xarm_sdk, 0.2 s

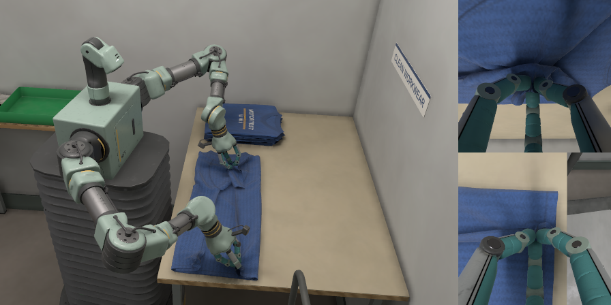R 535 -214 841, 49 7 -87, -29 -93 -24, 1, tips 0 -7 147, 7 6 147, -7 5 146. L 414 260 858, 32 5 -95, -61 78 -16, 3, tips 0 6 147, 10 -7 146, -8 -8 147. Base. Camera 680 -1142 1936, -16 80 -58, 97 22 4
right.set_servo_cartesian([535.4, -214.3, 840.6, -164.5, -25.3, -24.3])
right.set_gripper_position(6)
right.move_thumb(0.0, -7.1, 146.9)
right.move_index(7.4, 6.1, 146.8)
right.move_middle(-7.2, 5.0, 146.2)
left.set_servo_cartesian([413.6, 259.9, 857.7, -170.4, 16.3, -139.3])
left.set_gripper_position(18)
left.move_thumb(0.0, 5.7, 147.0)
left.move_index(9.6, -6.6, 146.5)
left.move_middle(-8.1, -7.6, 147.2)
base.move(0.0, 0.0, 0.0)

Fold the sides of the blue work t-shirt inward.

right.set_servo_cartesian([529.8, -215.5, 837.3, -164.1, -25.3, -24.4])
right.set_gripper_position(206)
right.move_thumb(0.0, 20.6, 127.6)
right.move_index(-24.7, -14.5, 118.2)
right.move_middle(23.2, -12.9, 118.9)
left.set_servo_cartesian([402.5, 258.1, 848.4, -171.0, 15.3, -139.5])
left.set_gripper_position(199)
left.move_thumb(0.0, -22.1, 127.7)
left.move_index(-21.6, 11.9, 120.0)
left.move_middle(23.5, 13.8, 118.3)
base.move(0.2, 0.0, 0.0)
